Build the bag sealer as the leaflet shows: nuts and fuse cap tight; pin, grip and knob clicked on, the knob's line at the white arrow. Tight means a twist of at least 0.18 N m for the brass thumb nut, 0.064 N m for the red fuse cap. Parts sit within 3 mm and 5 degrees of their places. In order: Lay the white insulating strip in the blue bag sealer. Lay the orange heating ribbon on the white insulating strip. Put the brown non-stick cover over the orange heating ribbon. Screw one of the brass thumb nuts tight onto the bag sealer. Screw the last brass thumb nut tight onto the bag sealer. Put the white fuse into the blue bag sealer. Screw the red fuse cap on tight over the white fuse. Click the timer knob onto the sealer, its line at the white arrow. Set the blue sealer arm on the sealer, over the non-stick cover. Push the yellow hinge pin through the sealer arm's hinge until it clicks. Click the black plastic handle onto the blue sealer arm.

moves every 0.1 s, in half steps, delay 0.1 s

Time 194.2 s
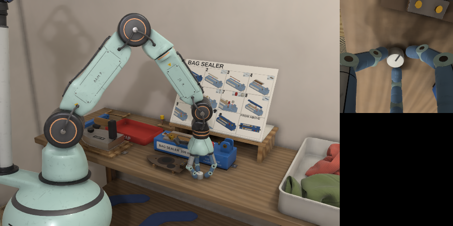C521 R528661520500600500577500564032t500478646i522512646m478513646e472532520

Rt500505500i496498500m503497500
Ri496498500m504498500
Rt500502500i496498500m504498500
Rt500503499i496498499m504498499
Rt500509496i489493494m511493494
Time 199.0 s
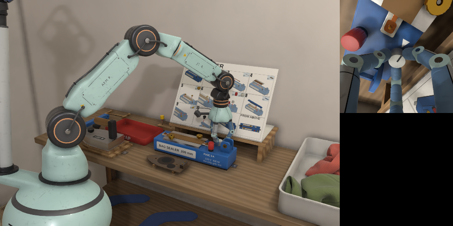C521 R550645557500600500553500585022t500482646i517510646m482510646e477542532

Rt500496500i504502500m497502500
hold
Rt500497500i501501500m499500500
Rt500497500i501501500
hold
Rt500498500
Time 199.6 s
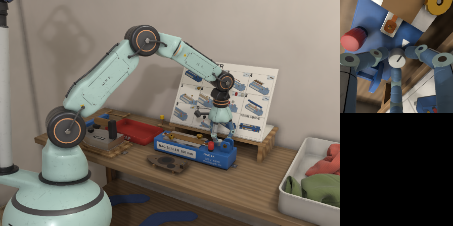C521 R550645557500600500553500585031t500477646i521512646m479512646e478542532

R500498500m499501500
R500492500
R500486500
R500480500
R500476500
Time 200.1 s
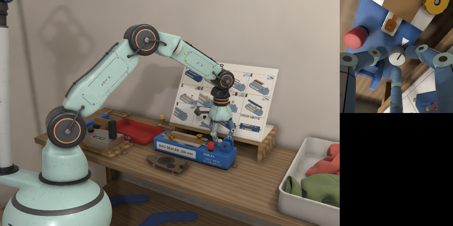C521 R550643557500600500553500585034t500475646i521512646m478513646e477541532

R500480500
R500486500
hold
hold
hold
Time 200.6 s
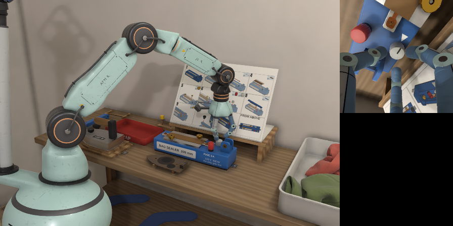C521 R550639557500600500553500585034t500475646i521512646m478513646e476540531

R503504503t500505500i496498500m504498500
R503506505
R503506503t500505500m504498500
Rt500505500i496498500m504497500
R500502500t500505500i496498500m504497500
R500504500t500505500i496498500m504498500
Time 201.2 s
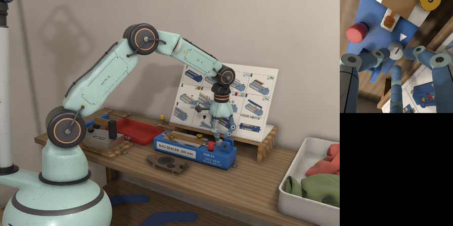C521 R551640558500600500553500585024t500481646i517510646m482511646e476541532

R500508500t500505500i496498500m504498500
R500512500t500505500i496498500m504498500
R500514500t500505500i496498500m504497500
R500516500t500501500i496498500m504497500
R500522500t500499500i500499500m504497500
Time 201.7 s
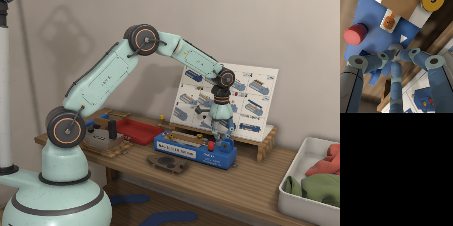C521 R551642558500600500553500585011t500488647i512507647m488507647e477541532

R500528500t500502499i497498499m502499499
R500532500t500506497i493496496m507497496
R500532500t500510496i489494494m510495494
Rt500510496i488493494m512494494
R500528502
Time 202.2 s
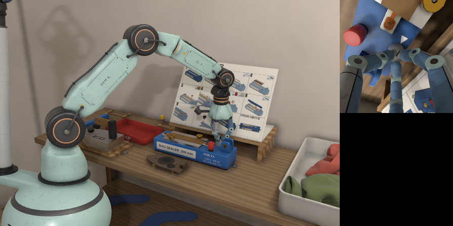C521 R551643557501600500553499585011t500488646i512507646m488507646e477542532

R500516502
R500504502
R500490502
R500480502
R500480500i489494494m511494494
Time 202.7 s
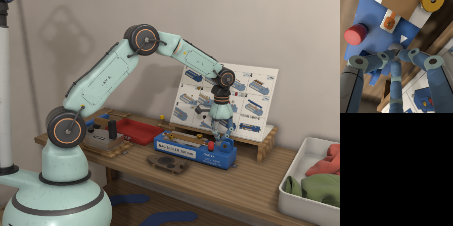C521 R551641558500600500553500585000t500492645i507504644m493504645e477541532

Rt500505497
Rt500501502i500500502m500500502
hold
R500500500t500502502i499499502m501499502
Rt500500501i501500500m499500500
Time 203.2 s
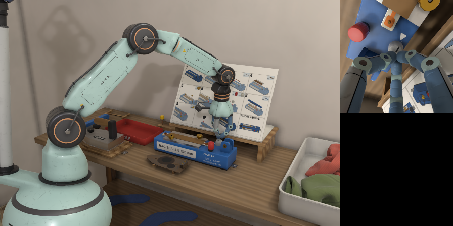C521 R551640558500600500553500585001t500492647i508505646m492504647e476540532

R493488504500502500500t500485500i512507500m487507500
R484472510500504500500t500480498i519511499m481511499
R459466526500512498500t500479499
R430472543498522498500
R408482556497528497500
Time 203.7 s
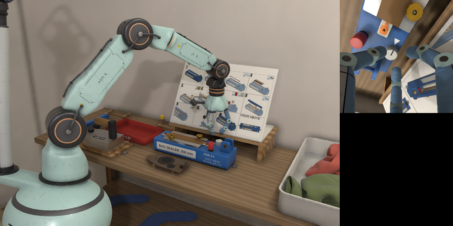C521 R544634562501600500559499581039t500472647i524514646m476514646e472537532

R399492562497530497500
R395498561500530498500
R395500561500530498500
R395500559500532498500
R393500560500532498500
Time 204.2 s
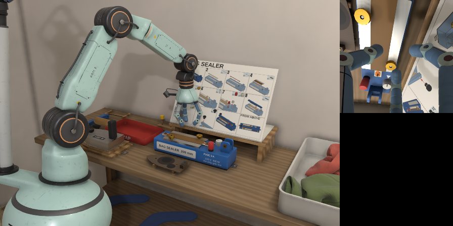C521 R516633579505600497579498561046t500469647i527515646m474515646e454527536

R390500558499530496500
R390500558499532496500
R392500558502532498500
R393502560502532498500
R392502558501532496500
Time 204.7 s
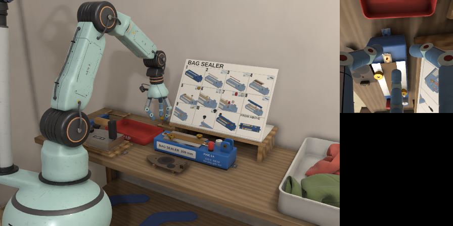C521 R487633595508600495593494536046t500469647i527515646m474515646e441523538

R392504558501530496500
R392504558502530498500
R392504558502532498500
R392506556503532497500
R392506558503530495500
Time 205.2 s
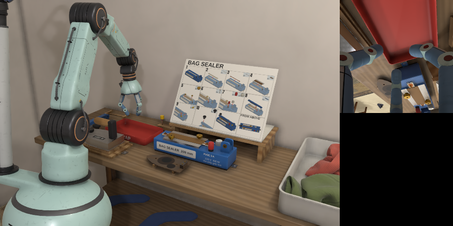C521 R457634611511599493599490507046t500469647i527515646m474515646e432524544

R392506558501530496500
R390506558503532495500
R392506558503532495500
R392506558503530497500
R392508558503530497500
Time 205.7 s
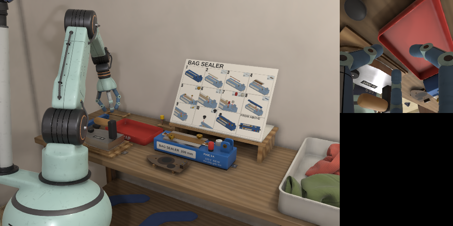C521 R427635627514599491596485478046t500469647i527515646m474515646e422531555

R392510558503532495500
R398514554503530495500
R405518551503526495500
R430522537503520497500
R458528522503512497500
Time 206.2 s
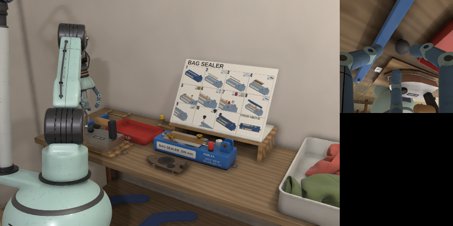C521 R400639642516598490586481453046t500469647i527515646m474515646e409544569

R482520510
R495508503
R500502500500500502500
hold
hold
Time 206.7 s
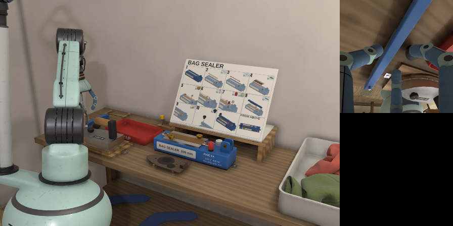C521 R396642644516598490584481449046t500469647i527515646m474515646e406549572

R499512486
R497528468
R499548461
R504564462
R506564472
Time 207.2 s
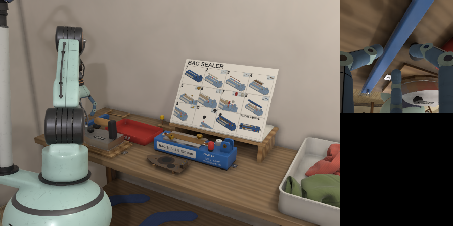C521 R396650638516598490584481450046t500469647i527515646m474515646e406547571

R505546487
R503526495
hold
hold
Rt500503500i499499501m501499501
Rt500505500i497498501m504498501
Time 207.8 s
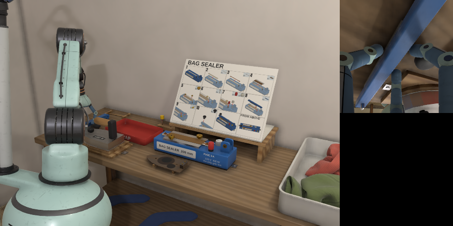C521 R397659635516598490584481450046t500469647i527515646m474515646e406548572

Rt500505500i496498500m504498500
Rt500505500i495497500m505497500
Rt500501500i495497500m505497500
Ri495497500m505497500
Ri495497500m505497500
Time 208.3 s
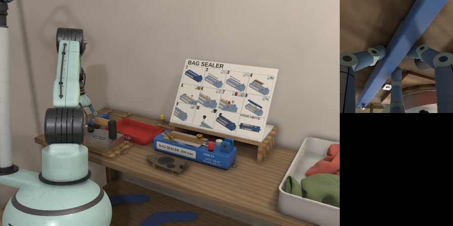C521 R397659635516598490584481450035t500474647i522513647m479513647e406548572

Ri495497499m506496499
Ri495496499m506496499
Ri495496499m506496499
Ri495497499m505496499
Ri495497499m505496499
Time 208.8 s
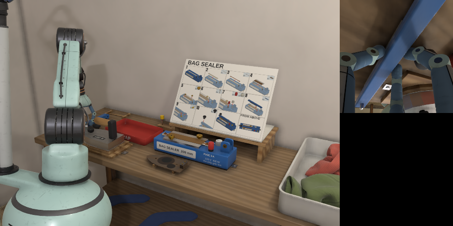C521 R397659635516598490584481450027t500472647i516510647m485509647e406548572

Rm505496499
Ri496496500m505496499
Ri496496500m505496499
Ri496496500m506495499
Rt500502499i494496499m506495499
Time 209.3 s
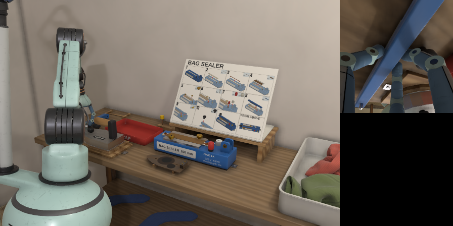C521 R397658635516598490584481450022t500471647i512508648m488508648e406548572

Ri494495499m506495499
Ri494495498m507495498
Ri494495498
Rt500507498i493494496m508494495
Rt500514495i487491491m513490490
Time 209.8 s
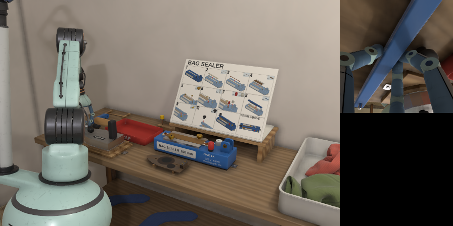C521 R397658635516598490584481450017t500470647i508506648m493506648e406548572

Rt500519492i481487485m520486484
Rt500519493
Rm518487486
hold
Ri483489487
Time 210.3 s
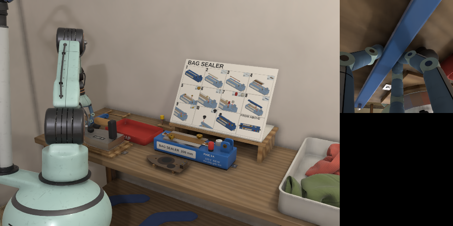C521 R397659635516598490584481450013t500470647i506505646m495505646e406548572

hold
R502492500
R502478500
R505458497500502500500
R511438493500506500500
R530422481502512502500
R552410466504522501500
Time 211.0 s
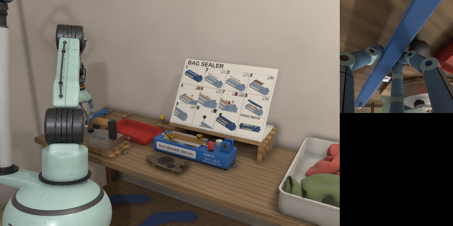C521 R398650634516598490583481448013t500470647i506505646m495505646e408544569

R571414451505530503500
R582424444505534503500
R590434438505536503500
R594442435504536501500
R595448433504538501500
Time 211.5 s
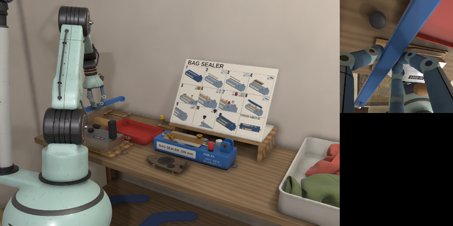C521 R417629621511599492566487426013t500470647i506505646m495505646e419527550

R597454431504538501500
R598464428504538501500
R598472428504538501500
R600480426504536499500
R601486423504536499500
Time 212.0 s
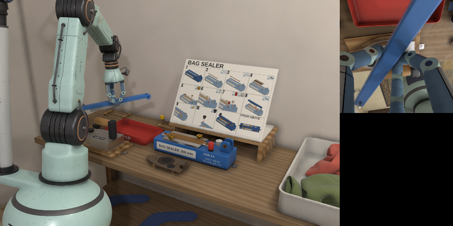C521 R443618601506600494536492407013t500470647i506505646m495505646e426516529

R599494424504536499500
R601500423504538499500
R601506423502538500500
R603508423502538500500
R603512423502536500500
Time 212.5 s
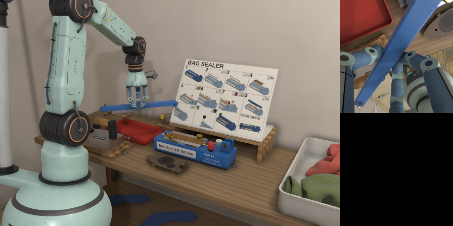C521 R470617580504600496502496400013t500470647i506505646m495505646e426513519

R601516423502536500500
R601522423502538500500
R602526425502538502500
R598528428502536502500t500519493m518488487
R592530436502534500500
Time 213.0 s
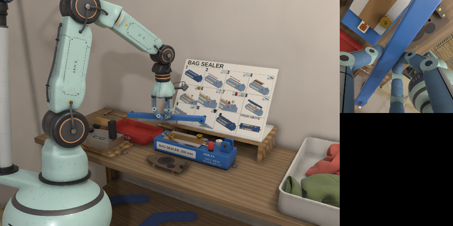C521 R497622559501600499467499406013t500470647i506505646m495505646e433515521

R573530452500526500500
R549528474500516500500
R526518490500508500500
R511506495
hold
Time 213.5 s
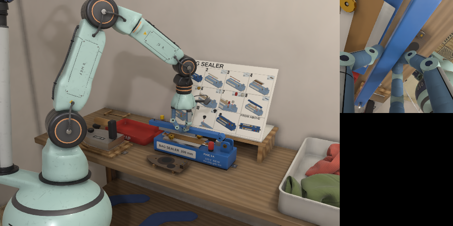C521 R514629548499600500448500414013t500470647i506505646m495505646e446519523

R500498500500500498500
hold
hold
R507500515
R520502532
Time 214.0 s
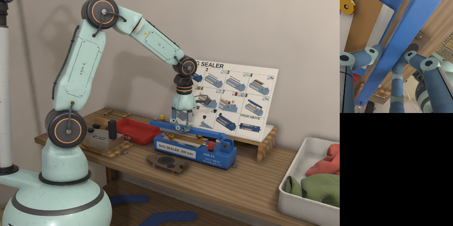C521 R514629548500600500448500414013t500470647i506505646m495505646e446519523

R530506549
R533508556500498498500
R529510547
R520514534
R511510520
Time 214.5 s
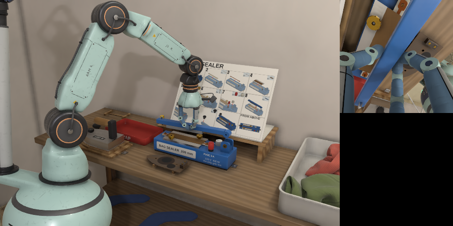C521 R521631560501600499449499414013t500470647i506505646m495505646e453524529

R504504507
hold
hold
R500502500500500498500
R500504498499500496500
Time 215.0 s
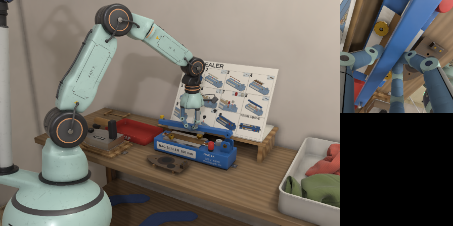C521 R523633562501600499449500414013t500470647i506505646m495505646e455525530

R500508498
R500508500500500498500
R500508500
R500506498
R497504497
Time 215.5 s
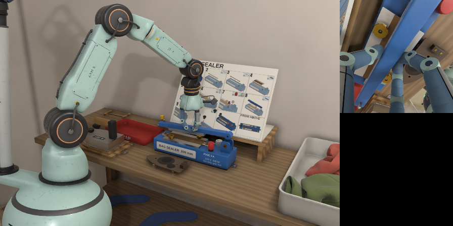C521 R523635562503600499449500414013t500470647i506505646m495505646e455526531

R497502495
hold
R500500498
R500502500
R500506502
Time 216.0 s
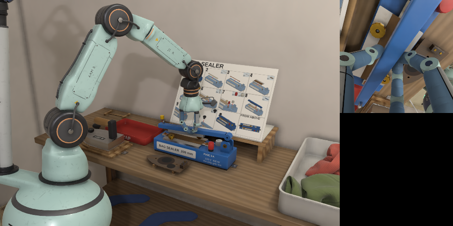C521 R522636561503600499449500414013t500470647i506505646m495505646e455526531

R500508502
R500510502
R500514500
R500514500
R500514500
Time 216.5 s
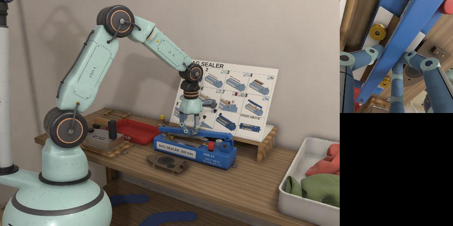C521 R523639562503600499449500414013t500471647i506505646m495505646e457527531

R500518500
R500518500
R500518498
R500518498
hold
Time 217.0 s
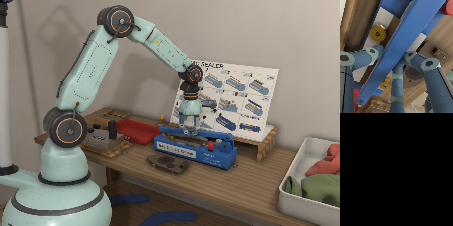C521 R523639562504600499449501414013t500471647i506505645m495505646e457527531

hold
R500502498
R500488498
R500472500
R500460500
R498462500498500500500
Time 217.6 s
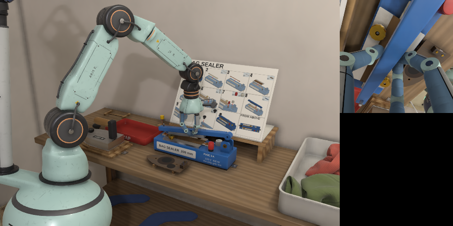C521 R523637562503600499449500414013t500471647i506505646m495505646e456526531

R500468500
R500480500
hold
hold
hold
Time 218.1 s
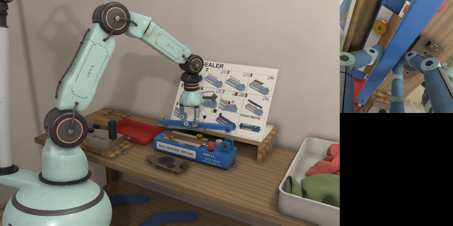C521 R522630561503600498449500414013t500471647i506505646m495505646e453524530

R505502503506500507500
R508506506509502514500
R505512505507502511500
R502512502503500505500
R498506500
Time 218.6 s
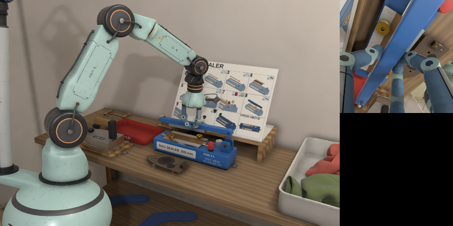C521 R524632562496600502448500414013t500471647i506505646m495505646e457526530

hold
hold
R500502500
R500506498
R500510498
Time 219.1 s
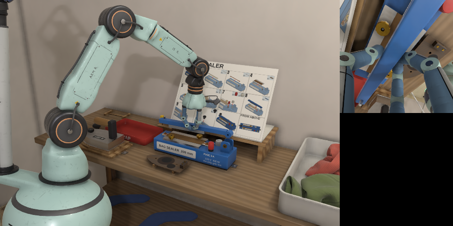C521 R523633563495600503449500414013t500471647i506505646m495505646e458527530

R500510500
R500508500
R498506498
R497504495
R496500493
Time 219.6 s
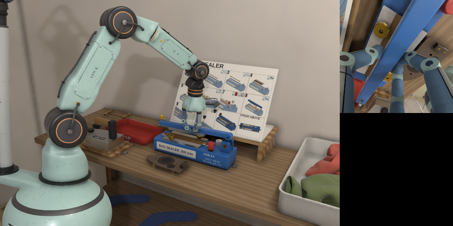C521 R523636562495600503449500414013t500471647i506505646m495505646e459527531

R497500495
R497502497
R500504500
R502504502
R503508503
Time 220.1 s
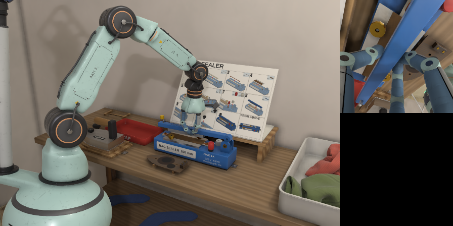C521 R523637561495600503449500414013t500471647i506505646m495505646e459527530

R500512502
R500512502
R500512500
R500512500
R500510500
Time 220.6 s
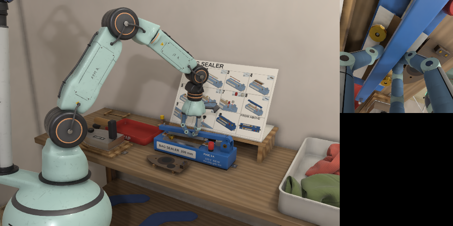C521 R523640562495600503448500414013t500471647i506505646m495505646e460529531

R500506500
R500504500
hold
hold
hold
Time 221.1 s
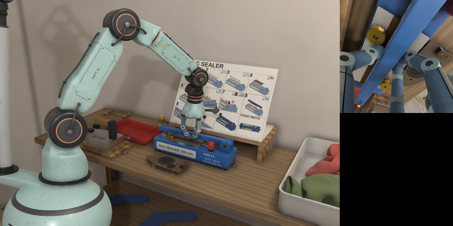C521 R523642562495600503448500414013t500471647i506505646m495505646e461529532

hold
R500500500t500509497i491494495m509493494
Rt500501500i499500500m501500500
Rt500498500i502501500m498501500
Rt500496500i504502500m497502500
Rt500490499i514507499m487506499
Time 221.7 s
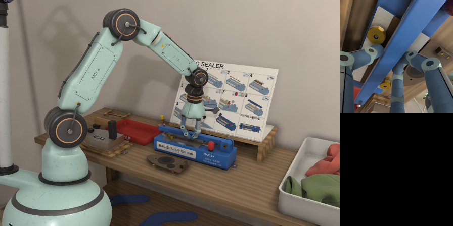C521 R523642562495600503449500414018t500469647i507507647m493507647e461529532

Rt500489499i517508500m481509499
Rt500489500m483507500
Rt500490501
R503500503t500492501m496501501
R505498503t500493501i501500500m499500500
